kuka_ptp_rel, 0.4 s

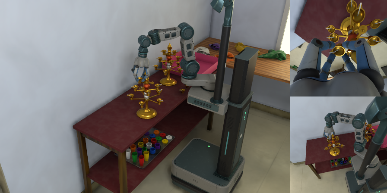R joints -32 -19 3 102 -6 67 -123, 420 391 307, 5 14 -99, -100 0 -5, 36, tips 0 -27 157, 28 0 157, 0 28 157, -27 0 157. Torso joints 594. Base. Camera -701 1896 1273, 50 -70 -51, -81 -58 0

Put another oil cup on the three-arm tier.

GRIP(45.1)
SET_thumb({thumb_x 0.0, thumb_y -3.8, thumb_z 0.1})
SET_index({index_x 2.8, index_y 0.0, index_z 0.2})
SET_middle({middle_x 0.0, middle_y 2.8, middle_z 0.2})
SET_ring({ring_x -3.7, ring_y 0.0, ring_z 0.2})
